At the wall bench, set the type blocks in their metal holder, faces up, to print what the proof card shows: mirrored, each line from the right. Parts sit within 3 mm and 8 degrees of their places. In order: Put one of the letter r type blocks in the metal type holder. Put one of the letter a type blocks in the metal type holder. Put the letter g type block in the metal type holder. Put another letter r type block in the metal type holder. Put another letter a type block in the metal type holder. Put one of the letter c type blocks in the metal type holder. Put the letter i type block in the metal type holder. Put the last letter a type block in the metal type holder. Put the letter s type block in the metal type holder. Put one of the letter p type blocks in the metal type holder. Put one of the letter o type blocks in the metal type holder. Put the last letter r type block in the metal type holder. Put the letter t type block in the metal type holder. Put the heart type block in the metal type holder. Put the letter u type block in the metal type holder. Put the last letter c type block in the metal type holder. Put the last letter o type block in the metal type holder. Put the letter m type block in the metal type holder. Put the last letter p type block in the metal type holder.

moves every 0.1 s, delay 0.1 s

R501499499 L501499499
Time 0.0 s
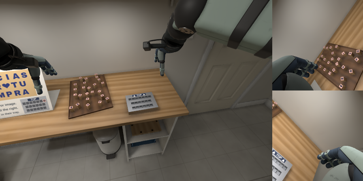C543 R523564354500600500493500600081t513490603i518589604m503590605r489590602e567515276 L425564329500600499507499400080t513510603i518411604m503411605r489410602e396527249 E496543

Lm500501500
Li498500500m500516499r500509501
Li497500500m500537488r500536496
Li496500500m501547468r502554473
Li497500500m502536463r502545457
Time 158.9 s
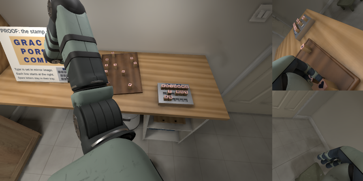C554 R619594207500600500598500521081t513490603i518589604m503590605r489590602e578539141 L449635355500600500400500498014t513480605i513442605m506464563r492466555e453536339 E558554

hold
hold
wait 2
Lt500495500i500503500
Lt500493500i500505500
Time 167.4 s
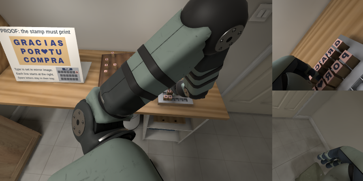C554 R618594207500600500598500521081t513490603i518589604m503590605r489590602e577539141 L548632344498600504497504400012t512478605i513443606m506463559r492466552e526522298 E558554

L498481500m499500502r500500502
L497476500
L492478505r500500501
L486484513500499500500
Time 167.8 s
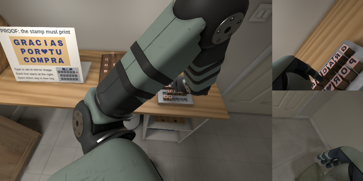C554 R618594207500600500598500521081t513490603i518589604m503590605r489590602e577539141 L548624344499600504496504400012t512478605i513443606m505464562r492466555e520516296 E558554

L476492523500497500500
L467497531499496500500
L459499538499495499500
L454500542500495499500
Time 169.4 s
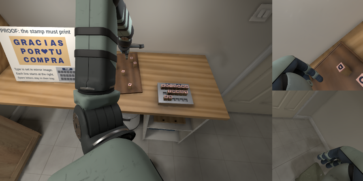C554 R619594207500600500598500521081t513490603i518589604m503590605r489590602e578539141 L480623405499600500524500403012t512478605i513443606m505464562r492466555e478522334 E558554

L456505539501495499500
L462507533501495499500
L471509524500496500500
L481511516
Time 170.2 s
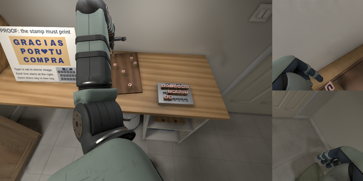C554 R619594207500600500598500521081t513490603i518589604m503590605r489590602e578539140 L457629426500600499532500405012t512478605i513443606m505464562r492466555e468539344 E558554

hold
hold
L500499499
L501499498
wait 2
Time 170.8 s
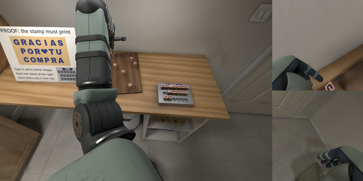C554 R619594207500600500598500521081t513490603i518589604m503590605r489590602e578539140 L457629426500600500532500405012t512478605i513443606m505464562r492466555e468538344 E558554

hold
L499500500500499500500t500502500i500499500
L498503501
L498508501
L499512500m500500501
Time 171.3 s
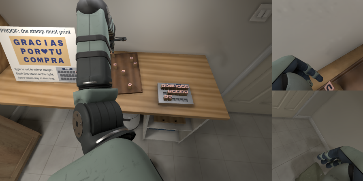C554 R619594207500600500598500521081t513490603i518589604m503590605r489590602e578539141 L457630427500600500533500406014t512480605i513442606m505464562r492466555e468540345 E558554

L500513499
L500510499
hold
hold
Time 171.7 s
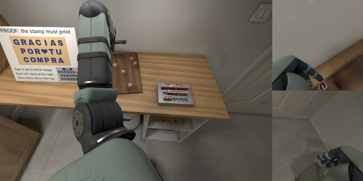C554 R619594207500600500598500521081t513490603i518589604m503590605r489590602e578539140 L457635427500600500533500406014t512480605i513442606m505464562r492466555e468543346 E558554

L500499498
hold
Lt500497500i499503500
Lt500494500i500506500
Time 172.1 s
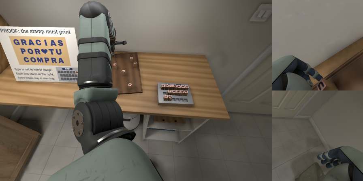C554 R619594207500600500598500521081t513490603i518589604m503590605r489590602e578539141 L457635426500600500533500406014t512480605i513442606m505464562r492466555e468543347 E558554

Lt500494500i500506500
Lt500494500i501507500
Lt500494500i501507500
Lt501496499i501505499
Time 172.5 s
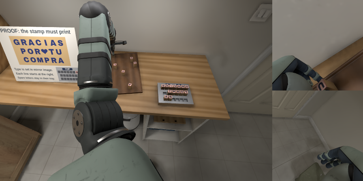C554 R619594207500600500598500521081t513490603i518589604m503590605r489590602e578539141 L457635426500600500533500406006t512475605i513448606m505464563r492466555e468543346 E558554

Lt501491497i501510496m500500498r500500498
Lt502486495i502515494m500500497
L499498499t501485494r500500497
L499490499t502483495i503515495m500500497
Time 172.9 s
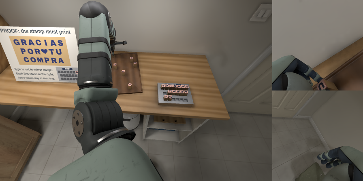C554 R619594207500600500598500521081t513490603i518589604m503590605r489590602e578539141 L457635426500600500533500406005t513474605i513449606m505464561r492466554e468543346 E558554

L500480499m500500497r500500498
L500471498t502484495r500500498
L500465498i502516494m500500497r500500498
L503468494500504500500
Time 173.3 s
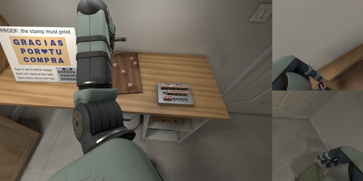C554 R619594207500600500598500521081t513490603i518589604m503590605r489590602e578539140 L457628426500600500533500406004t513473605i515449606m505463558r492466552e468539344 E558554

L507475490500510500500t502485495m500500497r500500498
L513486485500517500500
L518494481501523500500e500484489
L521499476500528500500m500499498r500499498e508486491
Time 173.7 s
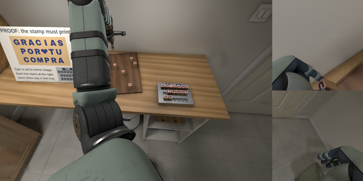C554 R619594207500600500598500521081t513490603i518589604m503590605r489590602e578539141 L460618423500600500520500402004t513473605i515449606m505463555r492466549e467530339 E558554

L524499474500530500500e512489493
L525500472500531500500e509493495
L525499472500532500500e501495495
L524499473499532500500t503485495r500499499e496496497
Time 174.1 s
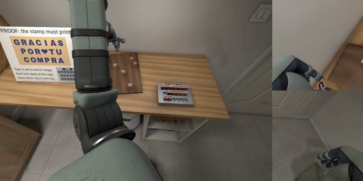C554 R619594207500600500598500521081t513490603i518589604m503590605r489590602e578539141 L470618413500600500478500402004t513473605i515449606m505462553r492465547e471525336 E558554

L524499473500532499500e501499500
L524500473500532499500e507502502
L525500473499532500500
L525499473499532500500
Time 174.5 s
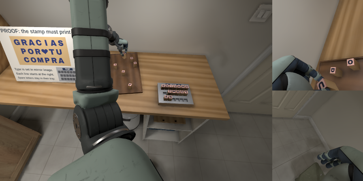C554 R619594207500600500598500521081t513490603i518589604m503590605r489590602e578539141 L481618402500600500436500423005t513473605i515449606m505462553r492464547e472524335 E558554

L524499473500532500500
L524500472500531500500
L524500473500531500500
L525499473499532500500
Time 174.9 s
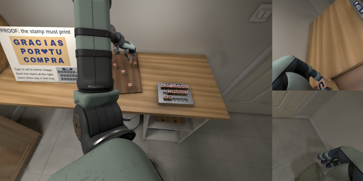C554 R619594207500600500598500521081t513490603i518589604m503590605r489590602e578539141 L491618391500600500409500459005t513473605i515449606m505462553r492464547e474525336 E558554

L525499473499532500500
L524500473500532500500
L524500473500531499500
L524499473499531499500t504485495
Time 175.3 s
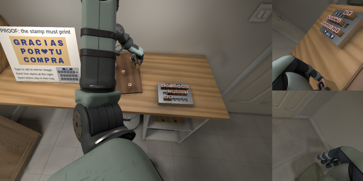C554 R619594207500600500598500521081t513490603i518589604m503590605r489590602e578539141 L502618380500600500400500505005t513473605i515449606m505462553r492464547e478526337 E558554

L525499473499532500500e515503501
L525499473500532500500
L524499473500531500500
L524500472500531500500
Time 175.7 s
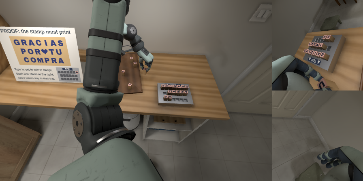C554 R619594207500600500598500521081t513490603i518589604m503590605r489590602e578539141 L513618370500600500413500549005t515473605i515449606m505462553r492464547e485528338 E558554

L525500472500532500500
L525499473500532500500e522504495
L524499473500531500500e521503494
L524499473500531500500
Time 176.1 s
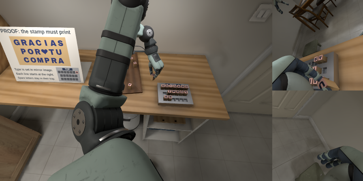C554 R618594207500600500598500521081t513490603i518589604m503590605r489590602e577539141 L524618357500600500449500586005t515473605i515449606m505462553r492464547e498529335 E558554

L523499473500531500500
L522500476500528500500e521504491
L519501479500524500500e517503492
L513505484500518500500e517506494
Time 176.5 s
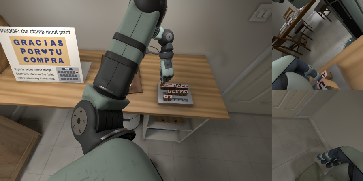C554 R618594207500600500598500521081t513490603i518589604m503590605r489590602e577539141 L534618347500600500489500599005t515473605i515449606m505462553r492464547e508530331 E558554

L507509489500512500500
L503508495
hold
L499500500500500500500
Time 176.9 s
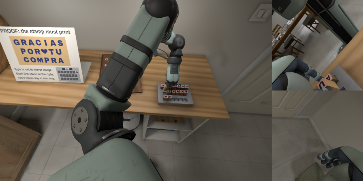C554 R618594207500600500598500521081t513490603i518589604m503590605r489590602e577539141 L538621344499600500504500600005t515473605i515449606m505462553r492464547e512533329 E558554

Lt501485495
L499500499500501499500
L499504500499502497500
L499509500498502496500
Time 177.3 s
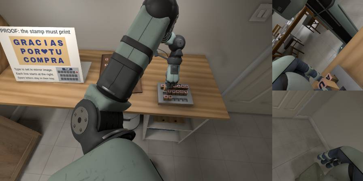C554 R618594207500600500598500521081t513490603i518589604m503590605r489590602e577539141 L538621344500600500505500600005t515473605i515449606m505462553r492464547e512533330 E558554

L499514501
L499518500499501499500
L499516500
L499512499
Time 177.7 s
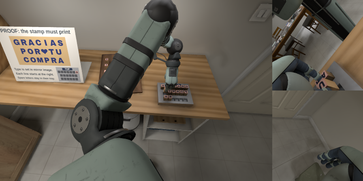C554 R618594207500600500598500521081t513490603i518589604m503590605r489590602e577539141 L538626344503600498507502600005t515473605i515449606m505462553r492464547e514537331 E558554

L499509499
L499508499
L499506500
L499505500
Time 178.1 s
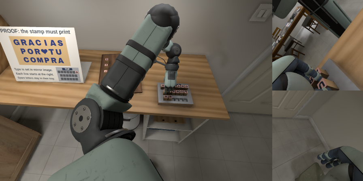C554 R618594207500600500598500521081t513490603i518589604m503590605r489590602e577539141 L538631344503600498507502600005t515473605i515449606m505462553r492464547e515540332 E558554

hold
L499500499
hold
hold
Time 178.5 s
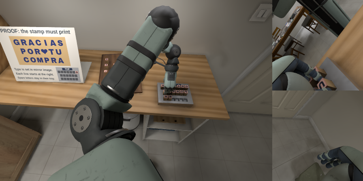C554 R618594207500600500598500521081t513490603i518589604m503590605r489590602e577539141 L538632344503600498507502600005t515473605i515449606m505462553r492464547e516540332 E558554

hold
hold
L498500499
hold
hold
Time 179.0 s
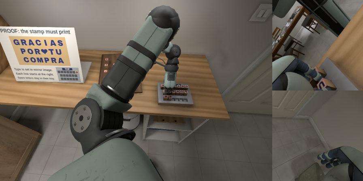C554 R618594207500600500598500521081t513490603i518589604m503590605r489590602e577539141 L538632344503600498507502600005t515473605i515449606m505462553r492464547e516540332 E558554

Lt500489497i500512496
Lt500496499i500504499
Lt500501500i501500500
Li501499500
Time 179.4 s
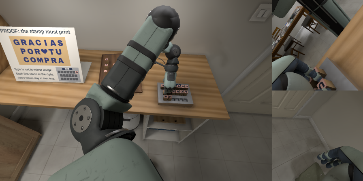C554 R618594207500600500598500521081t513490603i518589604m503590605r489590602e577539141 L538632344503600498507502600006t514475605i515448606m505462553r492464547e516540332 E558554

Lt501500500
Lt501500500i500499500
Lt501503500i500497500
Lt499505499i499494499m500501503r500501502
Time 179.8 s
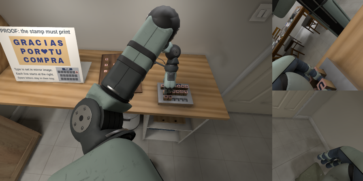C554 R618594207500600500598500521081t513490603i518589604m503590605r489590602e577539141 L538633344503600498507502600009t515476605i515447606m505462553r492464547e516540332 E558554

Lt498504499i498496499m500501506r500502505
Lt498501500m500501507r500502506
L499499500m500500505r500501505
L499494499i499499500m500500502r500500504
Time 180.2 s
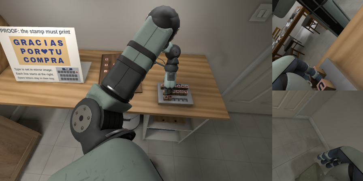C554 R618594207500600500598500521081t513490603i518589604m503590605r489590602e577539141 L538632344503600498507502600013t513479605i513443605m505464559r492466552e516540332 E558554

L499487499m500500502r500500503
L499479499m500500502
L497476500500499500500i500501500
L492480503500495500500
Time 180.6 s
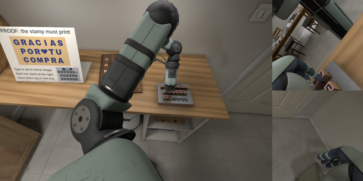C554 R618594207500600500598500521081t513490603i518589604m503590605r489590602e577539141 L538626344504600498507502600013t513479605i513443605m505464561r492466555e514537331 E558554

L486486508500491500500
L478493514500485500500
L470498519500479500500
L463500523500475501500
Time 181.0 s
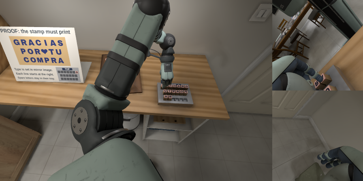C554 R618594207500600500598500521081t513490603i518589604m503590605r489590602e577539141 L529622349504600499486502599012t513479605i513443605m505464562r492466555e505532333 E558554

L459500524501473501500
L458500525501471501500
L459500525500471501500
L459501525500471501500
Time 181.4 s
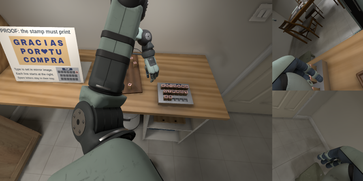C554 R618594207500600500598500521081t513490603i518589604m503590605r489590602e578539141 L513622359503600500447501585012t513479605i513443605m505464562r492466555e491530338 E558554

L459501525500472501500
L459502525500472500500
L459502525500471500500
L459503525500471501500
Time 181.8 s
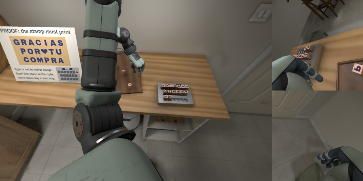C554 R619594207500600500598500521081t513490603i518589604m503590605r489590602e578539141 L498623369502600500421501561012t513479605i513443605m505464562r492466555e478530340 E558554

L460504525500472501500
L463506522500475501500
L468508519500478501500
L477510514500484500500
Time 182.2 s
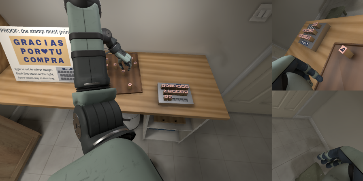C554 R619594207500600500598500521081t513490603i518589604m503590605r489590602e578539141 L480626379500600500403500522012t513479605i513443605m505464562r492466555e462534341 E558554

L485511509500489500500
L492507504
hold
hold
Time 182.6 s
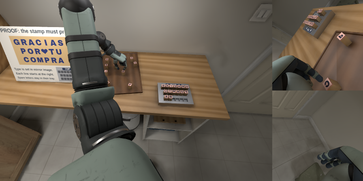C554 R619594207500600500598500521081t513490603i518589604m503590605r489590602e578539141 L476629382500600500401500513012t513479605i513443605m505464562r492466555e459537342 E558554

hold
hold
L500499499500499500500
hold
hold
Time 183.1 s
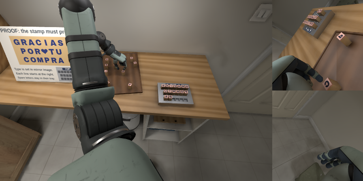C554 R619594207500600500598500521081t513490603i518589604m503590605r489590602e578539141 L476629382500600500401500512012t513479605i513443605m505464562r492466555e459536342 E558554

L500499498
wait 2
L504501498t500501499i500498500
L509503498500501500500
L507508498t499501500m500500501
